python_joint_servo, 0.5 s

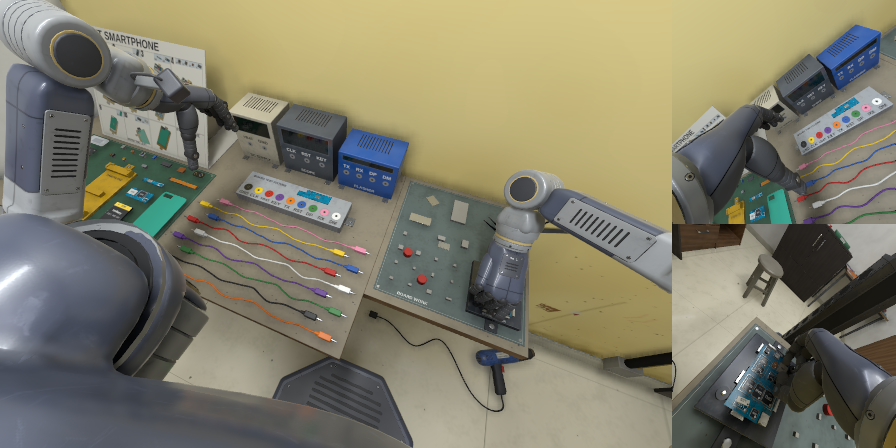R joints 34 83 -105 79 111 -103 -139, 385 -193 20, -3 0 -100, -100 -9 3, 4, tips 18 33 106, 18 60 108, 6 45 64, -10 42 58, -21 41 52. L joints 85 69 -45 113 74 -103 12, 390 393 236, 0 0 -100, -100 0 0, 96, tips 15 12 123, 21 -106 124, 4 -106 125, -13 -107 122, -28 -104 102. Torso joints 519. Base. Camera 99 28 566, 52 21 -83, 37 -93 0
right.servo_j([0.591, 1.454, -1.840, 1.381, 1.945, -1.799, -2.431])
right.gripper.move(0.004)
right.move_thumb(0.018, 0.033, 0.106)
right.move_index(0.018, 0.060, 0.108)
right.move_middle(0.006, 0.045, 0.064)
right.move_ring(-0.010, 0.042, 0.058)
right.move_little(-0.021, 0.041, 0.052)
left.servo_j([1.475, 1.208, -0.782, 1.978, 1.288, -1.791, 0.207])
left.gripper.move(0.096)
left.move_thumb(0.015, 0.012, 0.123)
left.move_index(0.021, -0.106, 0.124)
left.move_middle(0.004, -0.106, 0.125)
left.move_ring(-0.013, -0.107, 0.122)
left.move_little(-0.028, -0.104, 0.102)
torso.move(0.519)
base.move(0.000, 0.000, 0.000)

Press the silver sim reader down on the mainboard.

right.gripper.move(0.008)
right.move_thumb(0.017, 0.030, 0.106)
right.move_index(0.018, 0.064, 0.108)
right.move_middle(0.006, 0.043, 0.072)
right.move_ring(-0.010, 0.039, 0.062)
right.move_little(-0.021, 0.040, 0.056)
